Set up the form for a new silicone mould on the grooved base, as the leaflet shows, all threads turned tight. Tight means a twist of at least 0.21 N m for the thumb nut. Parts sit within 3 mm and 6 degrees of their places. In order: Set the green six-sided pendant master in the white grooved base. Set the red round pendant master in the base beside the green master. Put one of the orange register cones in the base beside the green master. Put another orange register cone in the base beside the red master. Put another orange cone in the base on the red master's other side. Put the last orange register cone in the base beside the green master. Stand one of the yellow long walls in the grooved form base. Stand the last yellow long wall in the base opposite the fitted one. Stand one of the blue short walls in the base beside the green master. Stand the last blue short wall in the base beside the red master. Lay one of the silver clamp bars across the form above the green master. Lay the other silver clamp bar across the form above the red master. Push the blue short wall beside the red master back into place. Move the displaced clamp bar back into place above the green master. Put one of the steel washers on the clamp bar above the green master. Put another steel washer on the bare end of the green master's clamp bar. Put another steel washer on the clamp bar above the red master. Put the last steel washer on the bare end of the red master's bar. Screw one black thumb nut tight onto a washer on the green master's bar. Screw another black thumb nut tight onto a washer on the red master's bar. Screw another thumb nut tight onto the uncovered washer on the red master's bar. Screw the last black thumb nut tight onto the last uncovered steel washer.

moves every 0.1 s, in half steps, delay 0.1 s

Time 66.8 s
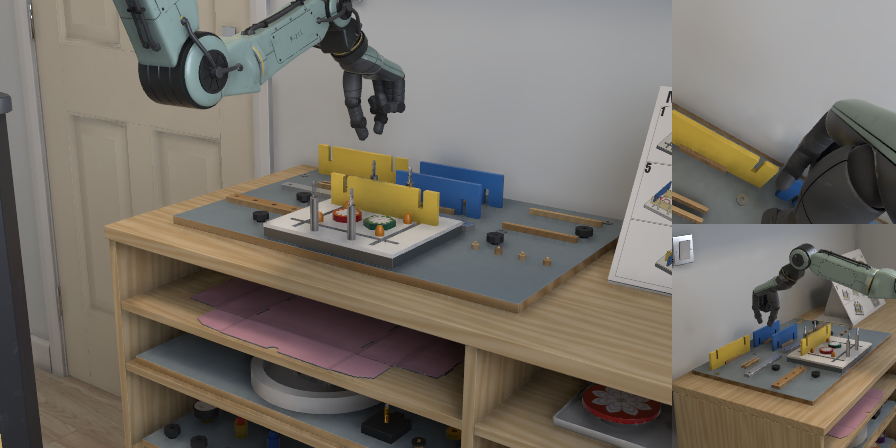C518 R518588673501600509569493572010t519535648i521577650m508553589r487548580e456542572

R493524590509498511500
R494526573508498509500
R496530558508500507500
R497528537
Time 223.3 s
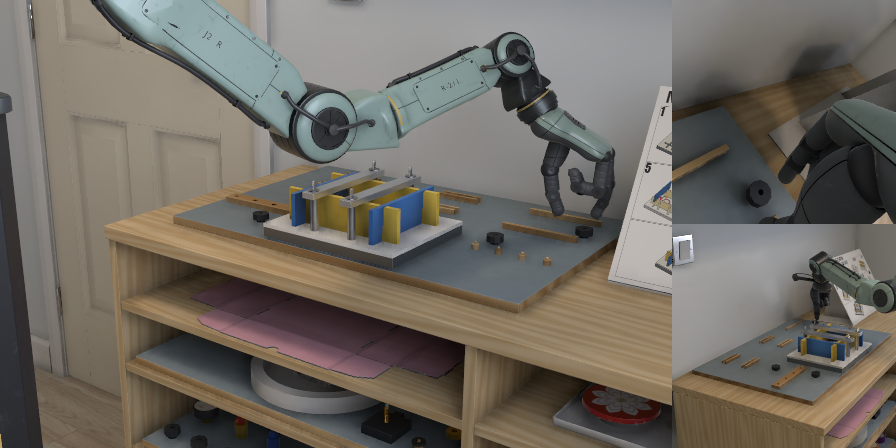C518 R599607609500600500597500475023t520527649i520586650m508552589r487548579e495564568

R527532508499498502500
R521534507
R508528502
R500516500
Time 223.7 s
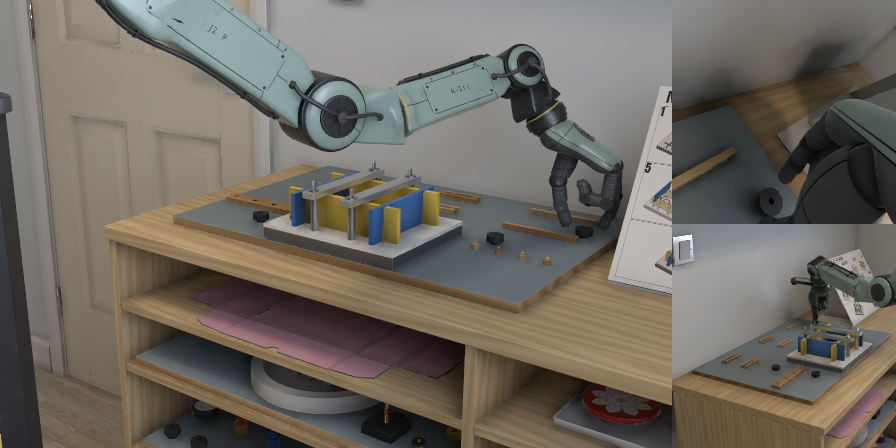C518 R603612610499600499597501476023t520527649i520586650m508552589r487548579e499560569

R498508499
hold
R500502500
hold
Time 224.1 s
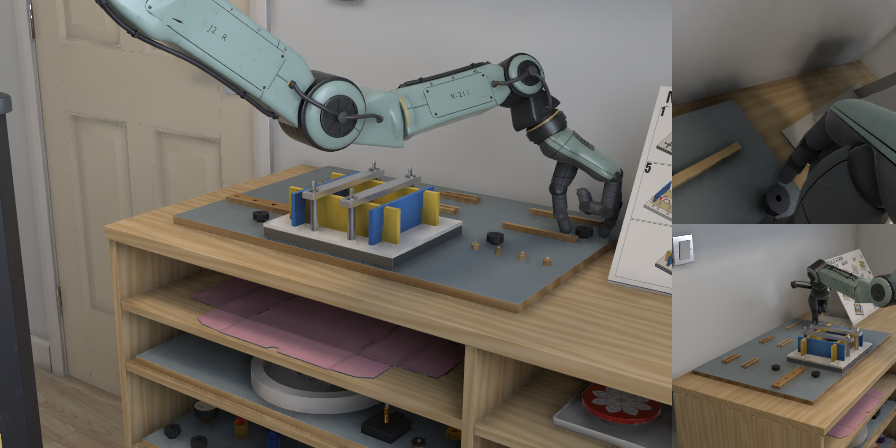C518 R603615610500600500597500476023t520527649i520585650m508552589r487548579e498560569

hold
Rt500504500i500495500
Rt500505500i501493500
Rt500505500
Rt500505500i501492500
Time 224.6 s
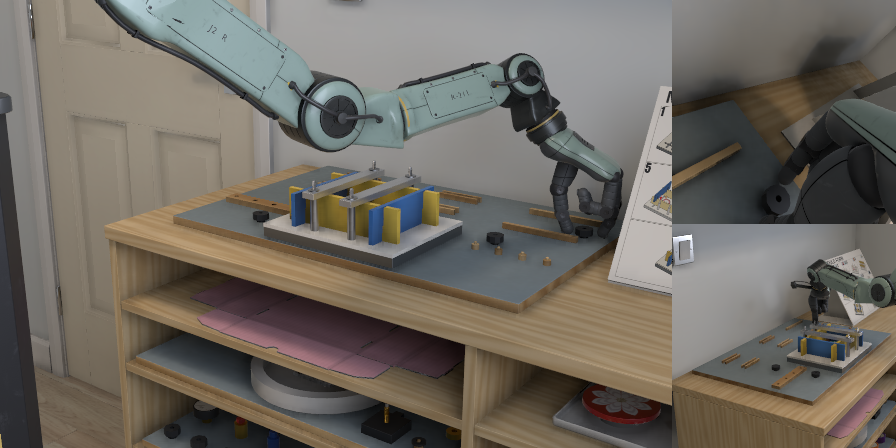C518 R603615610500600500597500476017t520531649i521582651m508552589r487548579e498560569

Rt499504500i500493500
Rt499504500i500492499
Rt500502499i500494498
Rt501507498i501491497m500500498r500500498
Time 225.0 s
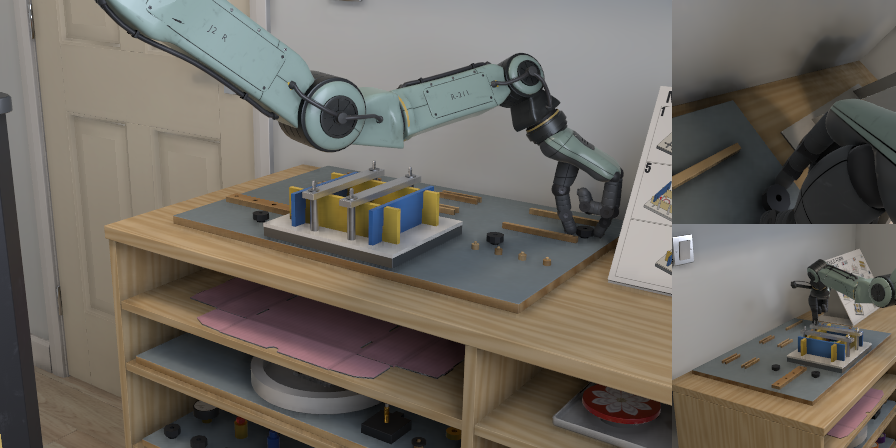C518 R603615610500600500597500476012t519533649i520577651m508552589r487548579e498560569

Rt502513496i502487496m501500496r500500496
Rt502513497i502489497
R495494503500498500500t501508498i501493498m500500496r500500496
R486480504500494500500t501506499i501494499m500500496r500500497
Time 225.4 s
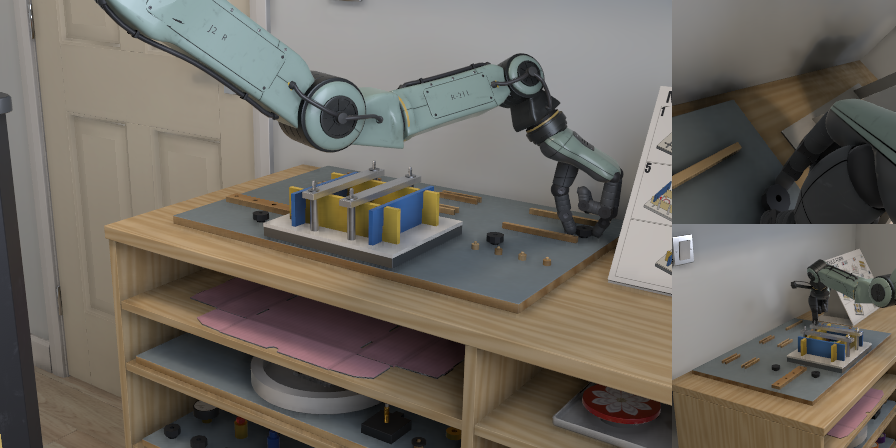C518 R602615610500600500597500476011t520534648i521576650m508552585r487548576e498561569

R469470505500488500500m500500496r500500497
R450468507500480500500m500500496r500501497
R439468508500474500500t501508498i501491497m500500496
R429466511500468500500t500509498i501490497r500501497
